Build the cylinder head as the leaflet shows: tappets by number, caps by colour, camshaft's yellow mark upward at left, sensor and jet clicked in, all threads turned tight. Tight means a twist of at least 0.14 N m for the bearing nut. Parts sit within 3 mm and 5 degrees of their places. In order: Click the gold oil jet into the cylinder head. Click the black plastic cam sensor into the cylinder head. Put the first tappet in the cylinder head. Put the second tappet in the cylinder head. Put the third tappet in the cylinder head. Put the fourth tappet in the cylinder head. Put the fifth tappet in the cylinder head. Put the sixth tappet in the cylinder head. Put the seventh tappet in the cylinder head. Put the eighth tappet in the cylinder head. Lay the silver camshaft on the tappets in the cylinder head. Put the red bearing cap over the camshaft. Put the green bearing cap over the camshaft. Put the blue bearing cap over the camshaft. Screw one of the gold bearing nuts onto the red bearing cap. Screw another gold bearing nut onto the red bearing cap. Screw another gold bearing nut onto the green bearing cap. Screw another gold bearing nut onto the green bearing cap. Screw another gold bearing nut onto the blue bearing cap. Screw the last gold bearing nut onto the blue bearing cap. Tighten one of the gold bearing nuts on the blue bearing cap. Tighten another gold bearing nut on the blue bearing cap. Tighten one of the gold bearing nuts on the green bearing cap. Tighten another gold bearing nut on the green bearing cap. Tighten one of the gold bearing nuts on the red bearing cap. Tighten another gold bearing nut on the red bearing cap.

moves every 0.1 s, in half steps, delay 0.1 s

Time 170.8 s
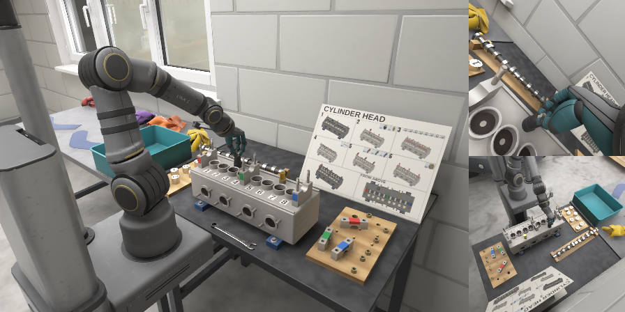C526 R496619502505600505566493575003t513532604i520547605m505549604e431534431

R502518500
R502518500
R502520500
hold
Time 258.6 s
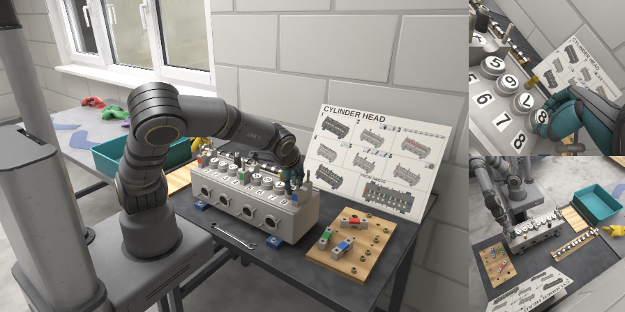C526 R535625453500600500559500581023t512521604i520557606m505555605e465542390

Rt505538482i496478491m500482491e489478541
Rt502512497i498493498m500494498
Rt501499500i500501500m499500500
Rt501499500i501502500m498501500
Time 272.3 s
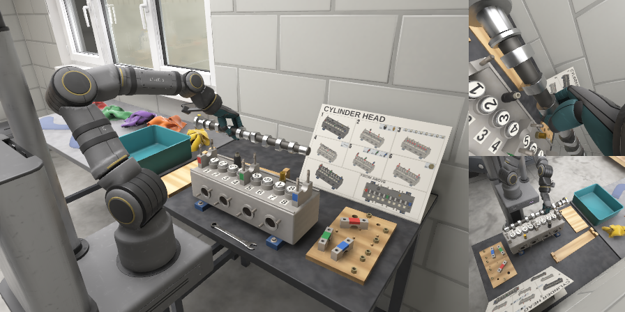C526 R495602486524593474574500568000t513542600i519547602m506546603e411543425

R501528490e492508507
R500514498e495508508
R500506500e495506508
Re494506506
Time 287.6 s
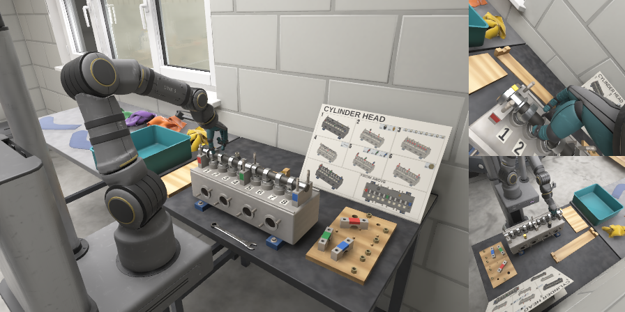C526 R481612499497600497565504575019t513518604i512562606m506536562e425535419

R502482498506500494500
R500488498
hold
hold
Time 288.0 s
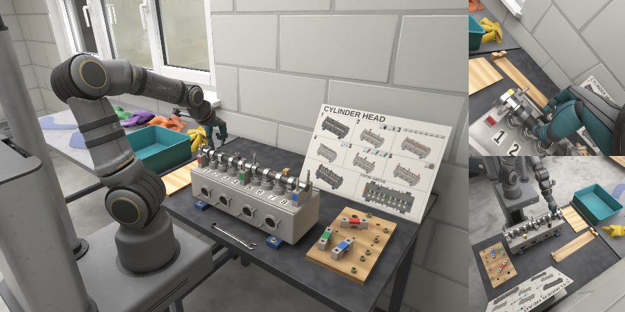C526 R480610499500600500566500576019t513518604i512562606m506537562e423536418

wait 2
R504500500502500500500
R502492500t500494500i500505500
R502480500t500489500i500510500
R502470502500490500500t500484500i500515500
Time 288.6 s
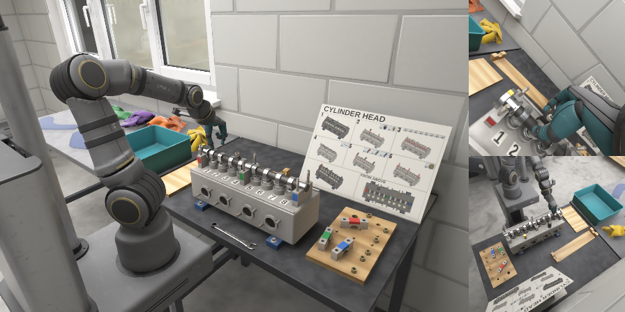C526 R480608499500600501566499575026t512513605i512566606m506537562e422536417

R504468506500476500500t500482500i500517500
R509474507500462500500t500482499i500517499
R511484511500456500500t501487498i501512498
R513492513500454500500
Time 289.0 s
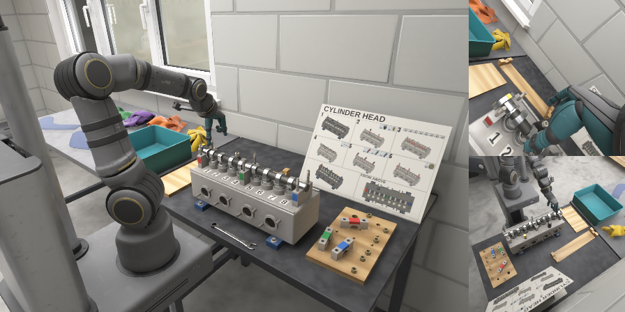C526 R481604500500600501553499585055t512494604i512586605m506537562e427534414

R513496515498454500500t500497499
R513498515500456500500
R511498515500456500500
R511500515500456502500
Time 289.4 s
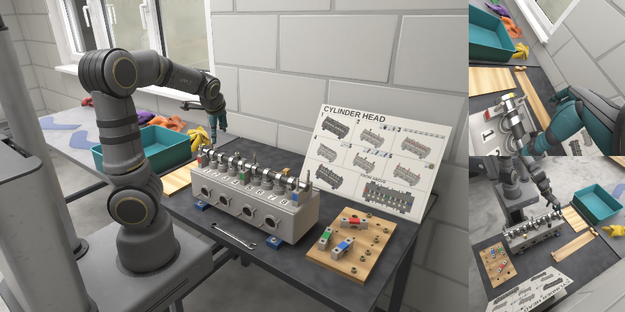C526 R483603503500600500523500597061t513489603i513589604m506537562e442532413

R511498517500454502500
R513498517500454500500e582510500
R511496515500454500500e582514498
R511492513500456500500e578518500
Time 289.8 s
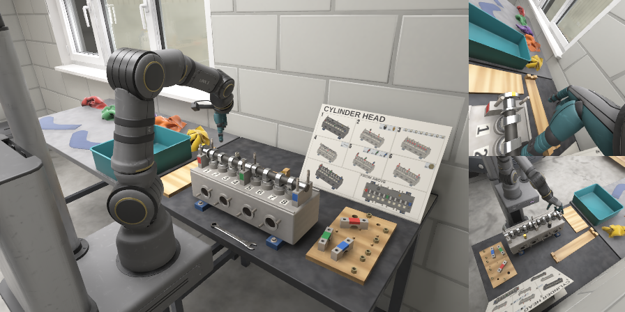C526 R485603506500600500495500600061t512489603i513589604m506537562e456533413

R509490511500456500500e569520505
R509490509500460500500e557520506
R506490506500468500500
R504492502500480502500
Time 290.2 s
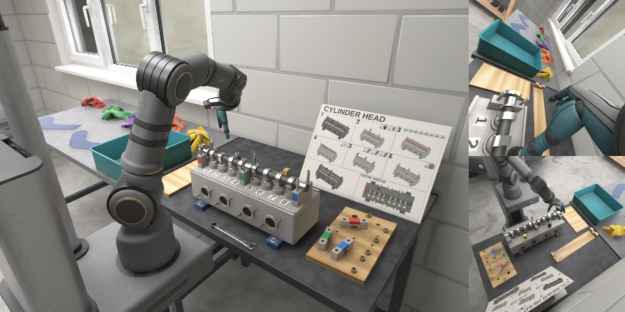C526 R486601508500600500470500595061t512489603i513589604m506537562e467537414

hold
hold
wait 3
R500500502
hold
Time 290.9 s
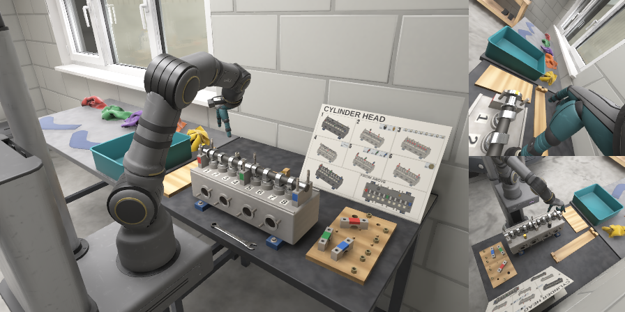C526 R486600508499600500466500594061t512489603i513589604m506537562e469537414

hold
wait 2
B500495500
B501487500
B502477500
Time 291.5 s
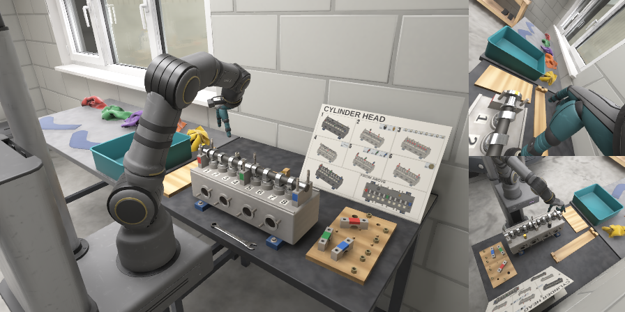C526 R486600508499600500466500594061t512489603i513589604m506537562e469537414

B503468500
R502500498 B503459500
B504450501
B504443501
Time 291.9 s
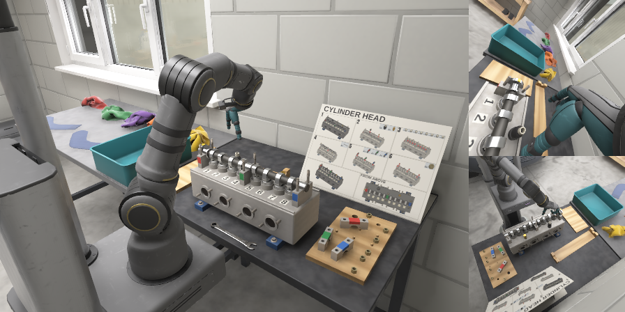C526 R496600501499600500466500594061t512489603i513589604m506537562e479537407

B505438501
B505433500
B505429500
B505427501
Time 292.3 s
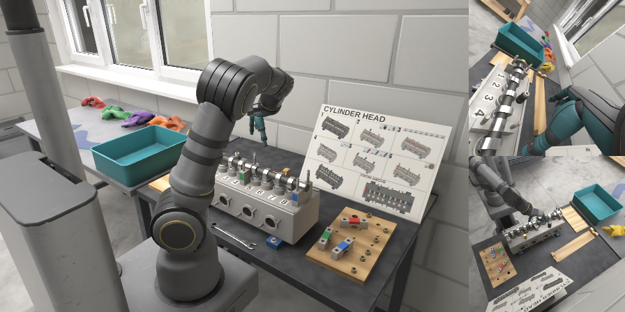C526 R519601484499600500466500594061t512489603i513589604m506537562e505537387

B506427501
B506427501
B505429500
B505432501
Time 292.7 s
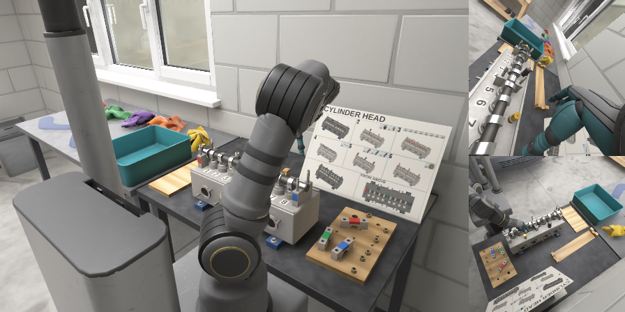C526 R540600468499600500465500594061t512489603i513589604m506537562e523537374

B505436501
B505442501
B504449500
B503457500
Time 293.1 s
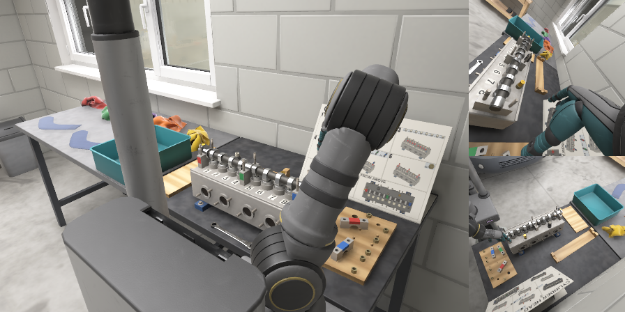C526 R561600452499600500465500594061t512489603i513589604m506537562e544537358

B502465500
B502474500
B501484500
hold
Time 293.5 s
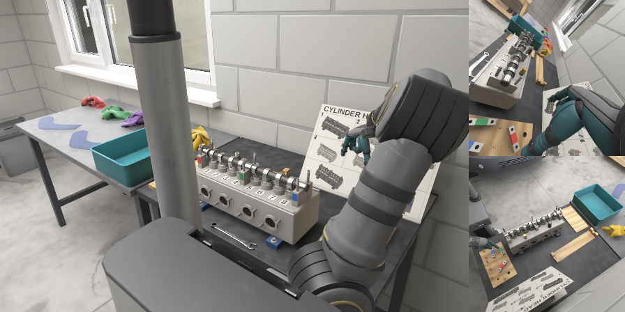C526 R573600443499600500465500594061t512489603i513589604m506537562e556537349

hold
hold
hold
hold
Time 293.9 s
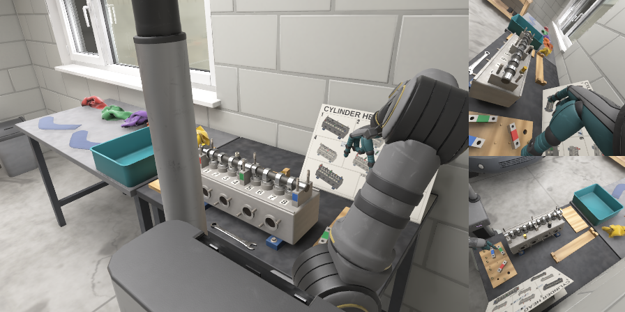C526 R574600442499600500465500594061t512489603i513589604m506537562e557537348

R502514500500490500500
R502528502500478500500
R504544506500466500500
R509552509500460500500
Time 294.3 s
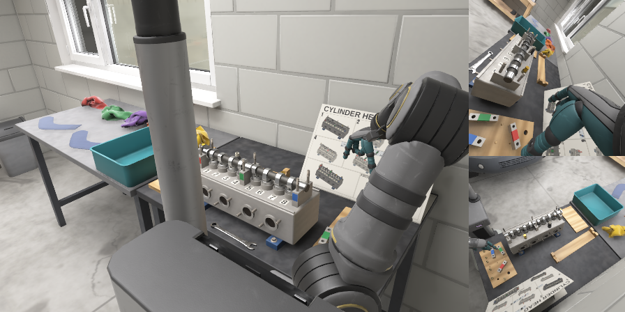C526 R574604442499600500458500591061t512489603i513589604m506537562e563540349

R509556513500456500500
R509556515500454500500
R509556515500454500500
R511558515500454500500
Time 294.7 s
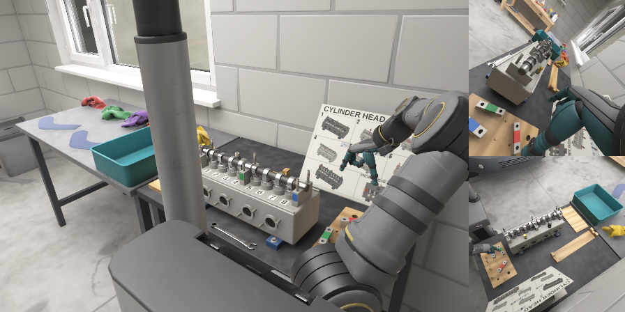C526 R575614445499600499434500576061t512489603i513589604m506537562e574550355

R511556513500454500500
R511556513500454500500
R509556515500454500500e535578546
R509556515500454500500e528582550
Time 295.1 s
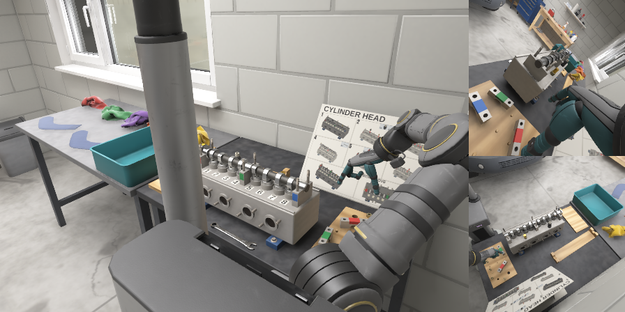C526 R577623447499600499417500556061t512489603i513589604m506537562e580559362

R509556515500454500500
R511556513500456500500
R509560513500460500500
R507562510500468500500
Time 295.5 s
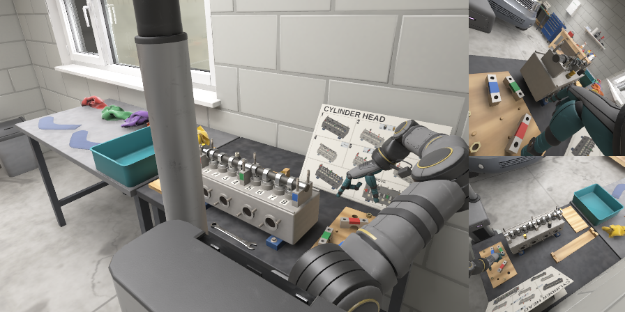C526 R579633450499600499405500530061t512489603i513589604m506537562e583573372

R502552506500480500500
R502538500
R502522498
R500512500
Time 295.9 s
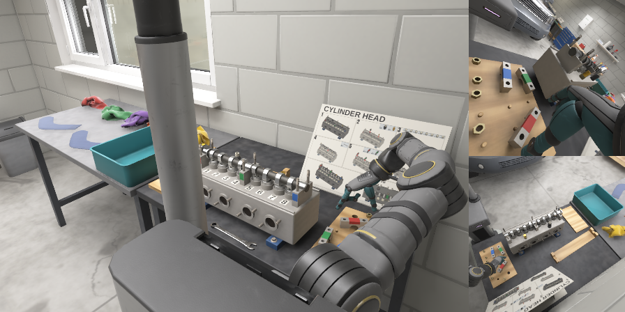C526 R580643451499600499401499515061t512489603i513589604m506537562e582582378

R500504500
hold
hold
hold
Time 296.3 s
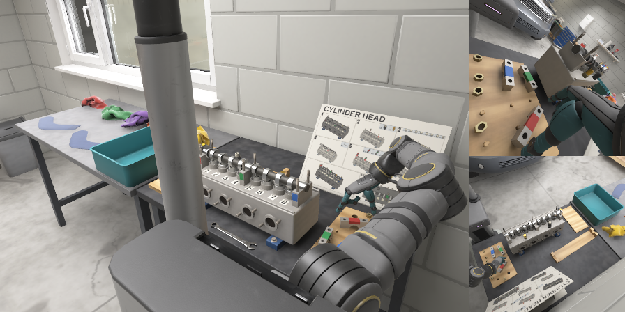C526 R580645451499600499401500516061t512489603i513589604m506537562e582583378

R500514500
R502530500
R502542500
R502542500
R500536498
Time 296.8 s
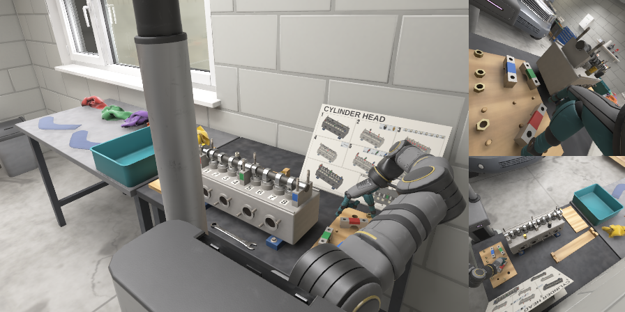C526 R580650451499600499401499516061t512489603i513589604m506537562e583586379

R500524498
R500512498
hold
hold
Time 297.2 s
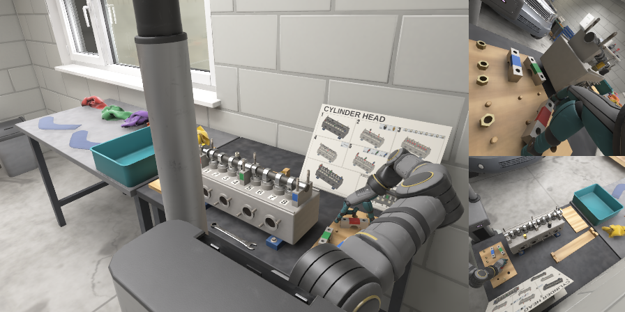C526 R580655451499600499401499516061t512489603i513589604m506537562e583588379

hold
Rt500510501i499495501
R500500500500498500500
Rt500509501i500496501
Rt500503501i500497501
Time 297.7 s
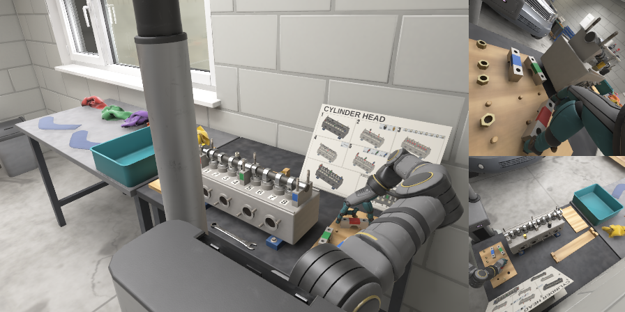C526 R580655451499600499401499515052t513497604i512585605m506537562e582588379

Rt500508501i500490502m500500499
Rt500514502i500483503m500500497
Rt501520501i501480502
Ri501482502m500500497
Rm500500497
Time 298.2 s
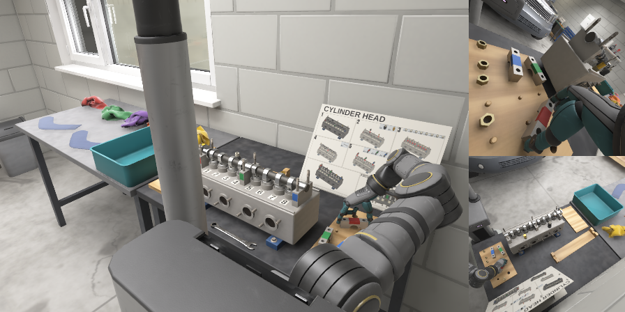C526 R580655451499600499401499515049t513498604i513582606m506537559e582588379

hold
Rm500500497
R502498500
R502486500
R500472500500502498500m500500498
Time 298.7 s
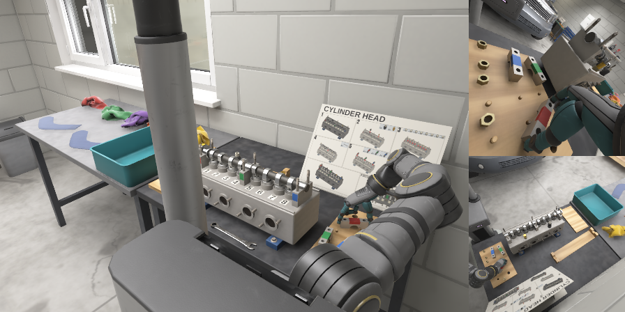C526 R580654451499600499401499515049t513498604i513581606m506537555e582588379

R492446501500512498500
R482428501500522500500e506442473
R476418504502532502500m500501498e503426462
R472422504500538500500e501428460
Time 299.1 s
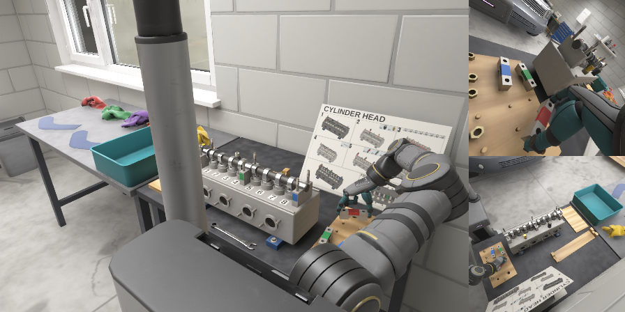C526 R577643452500600499403500526049t513498604i513581606m506537553e583579375

R470426504500542500500e497430458
R468426506500542500500e491434461
R470428506500542502500e483434461
R470426506500542502500
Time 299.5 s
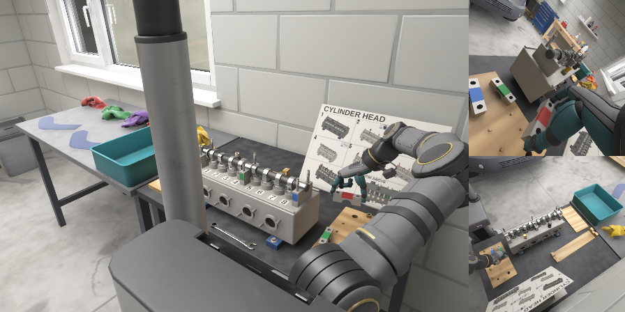C526 R572630453500600499414500550050t513498604i513581606m506538552e582566368

R470428504500544502500
R470426504500542500500
R468426506500542500500
R470426506500542500500
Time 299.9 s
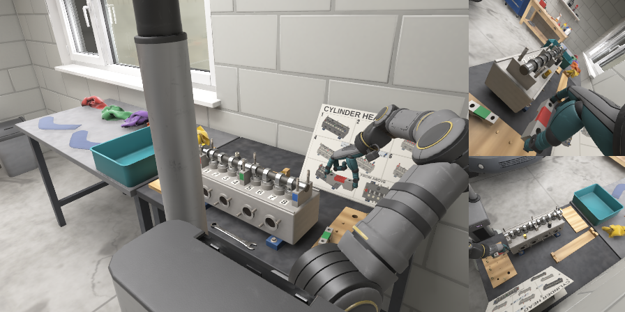C526 R567618454499600499428500569050t513498604i513581606m506538552e578557363

R470428506502542500500
R472428504502542500500
R474432504500540500500
R478438504500536502500
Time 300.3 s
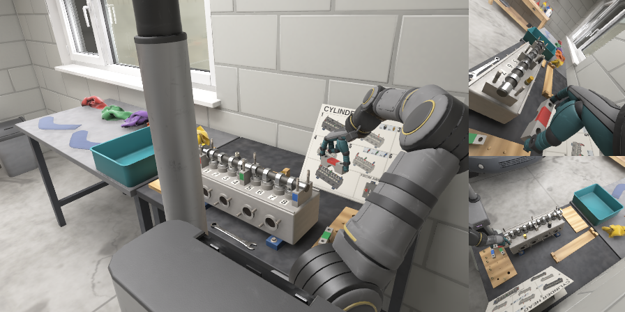C526 R561604455500600500452500588050t513498604i513581606m506538552e566544357

R486452503500526502500
R494466500500518500500e465478493
R500478500500510500500
R500486500500506500500
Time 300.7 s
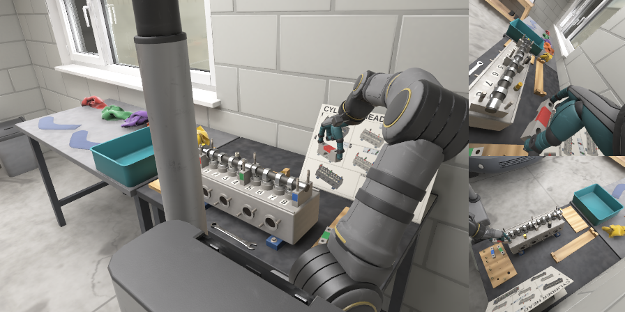C526 R559597456499600500464500593050t513498604i513581606m506538552e560540355

hold
hold
hold
hold
B499506500
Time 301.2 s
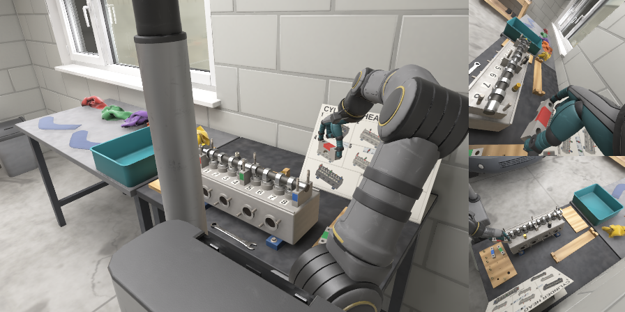C526 R559596456499600500465500594050t513498604i513581606m506538552e559540355

R502498500 B499516500
B498528500
B497538500
B495548499
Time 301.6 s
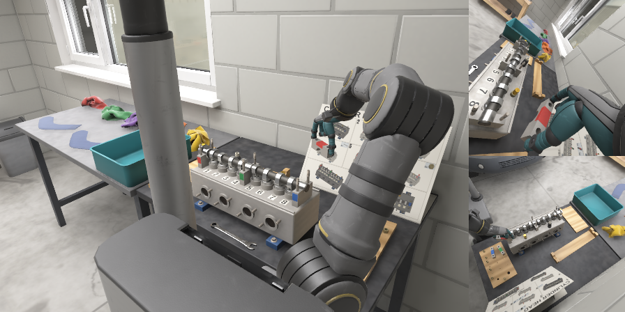C526 R551596461499600500465500594050t513498604i513581606m506538552e551540361

B495557499
B494563500
B494567500
B493570500
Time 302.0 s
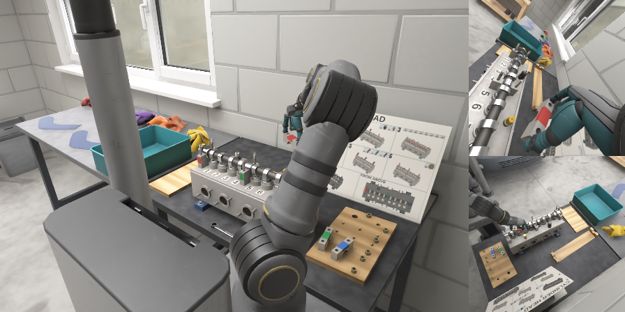C526 R534596474499600500465500594050t513498604i513581606m506538552e537540372

B494571499
B494569499
B494564499
B494558500
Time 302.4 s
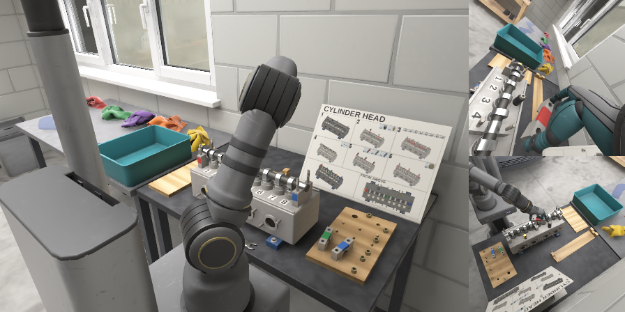C526 R511596491499600500465500594050t513498604i513581606m506538552e513540388

B495551500
B497542500
B498532500
B498520500
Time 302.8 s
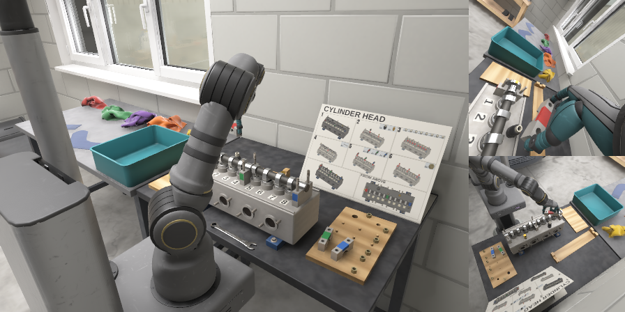C526 R493596503499600500465500594050t513498604i513581606m506538552e494540403

B499509500
hold
hold
hold
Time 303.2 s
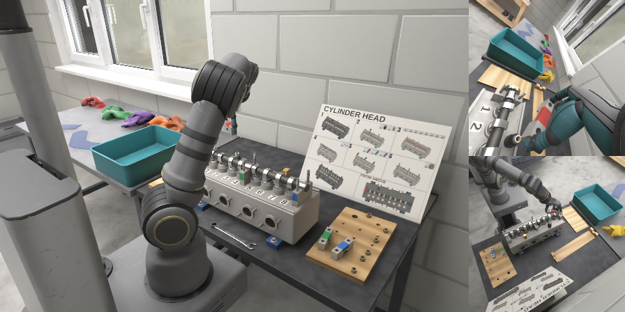C526 R492596504499600500466500594050t513498604i513581606m506538552e492540404

hold
hold
hold
R494494500500512500500
R488490503500524500500
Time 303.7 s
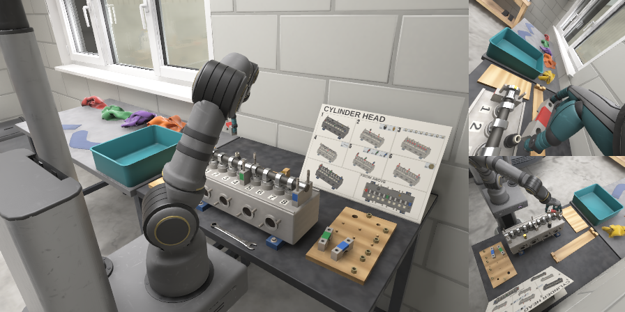C526 R492596504499600500467500594050t513498604i513581606m506538552e491539404

R478490504500536500500
R472494506500540500500e453480493
R468500506500542500500e456484495
R466502506500542500500e460488497
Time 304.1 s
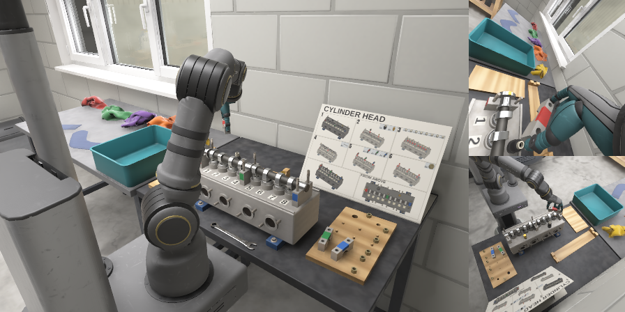C526 R488595505499600500487500599050t513498604i513581606m506538552e485537403

R468504506500544500500e462490499
R468504506500544500500e466492502
R468506506500544500500e472494506
R468506506500544500500e479498510
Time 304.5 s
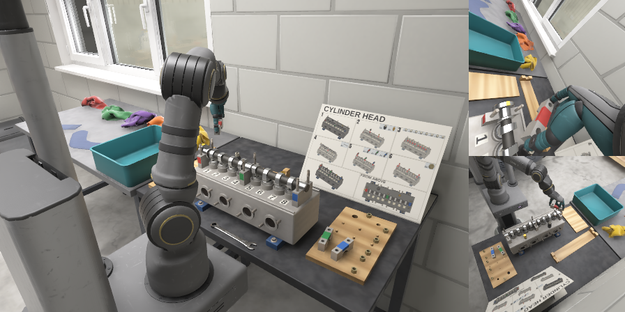C526 R482596506499600500514500599050t513498604i513581606m506538552e478535403

R468506506500544500500e495502514
R468506506500544500500e513508519
R470508506500544500500e532516528
R472508506500542500500e551526538
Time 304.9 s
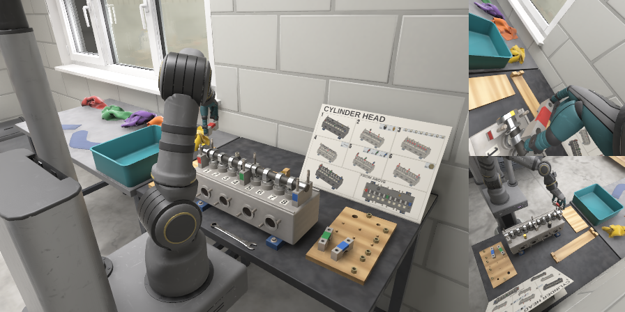C526 R475597508499600500540500592050t513498604i513581606m506538552e477535405

R476514506502538500500e568540549
R478520504500534500500e599572569
R488520505502528500500e601586569
R498516504504520502500e574570551
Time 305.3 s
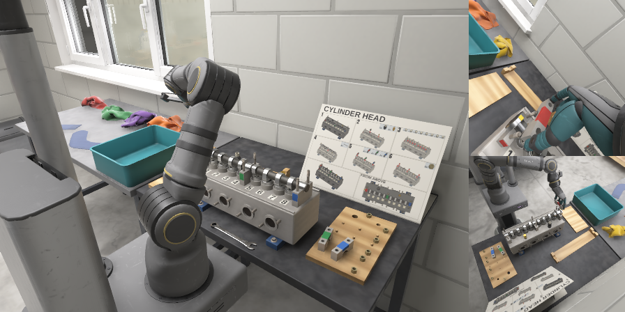C526 R470601509499600500562501578050t513498604i513581606m506538552e494546417

R504512502e534536524
R502512498
R502508498
hold
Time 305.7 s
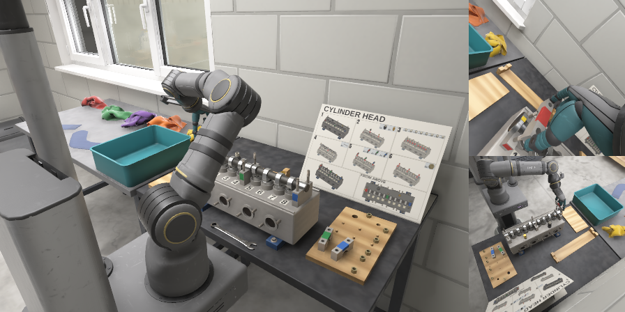C526 R470603509499600502565499576050t513498604i513581606m506538552e498551420

hold
Ri500485502
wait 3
R502500500
R502502498500502500500
R502504498
